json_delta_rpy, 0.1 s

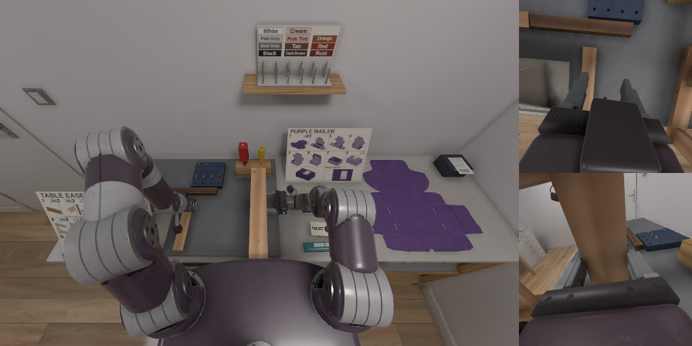R 442 -9 138, 2 100 -1, 100 -2 0, 70. L 415 282 184, 45 4 -89, -10 -99 -9, 61. Base. Head -1 53. Camera 17 -2 922, 60 -1 -80, -2 -100 0

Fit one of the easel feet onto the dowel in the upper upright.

{"right": {"grip": 0.63}, "left": {"position": {"x": -3.9, "y": 12.8, "z": -16.9}, "rotation": {"roll": -1.5, "pitch": -0.9, "yaw": 0.9}, "grip": 0.70}}
